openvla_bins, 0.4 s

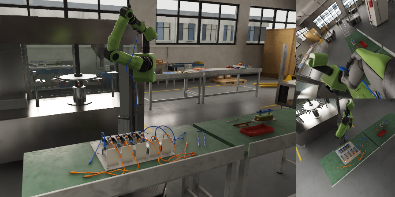R -70 -487 1712, -18 24 95, 96 25 12, 0, tips 18 36 106, 19 56 107, 7 45 62, -11 44 55. Base. Camera 1629, 1 -97 -24

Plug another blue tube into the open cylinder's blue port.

149 131 143 128 142 183 0 128 128 128 128 128 128 128 128 128 128 128 128 128 128 128
